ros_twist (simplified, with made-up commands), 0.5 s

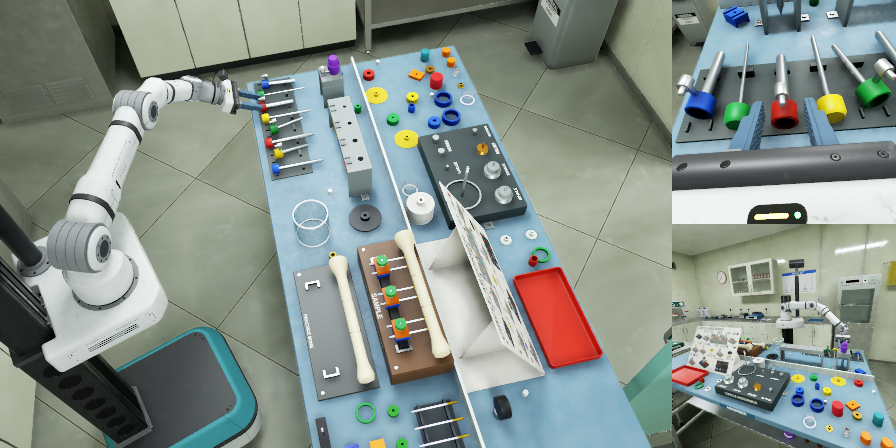R 699 476 42, 83 -30 -47, -33 -94 0, 41. Base. Camera 232 -961 1466, 25 51 -82, 86 -51 -5

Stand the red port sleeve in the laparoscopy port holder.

twist: {linear: {x: 0.013, y: -0.004, z: -0.027}, angular: {x: 0.00, y: 0.00, z: 0.01}}
gripper: {position: 0.041}
cmd_vel: {linear: {x: 0.000, y: 0.000}, angular: {z: 0.000}}
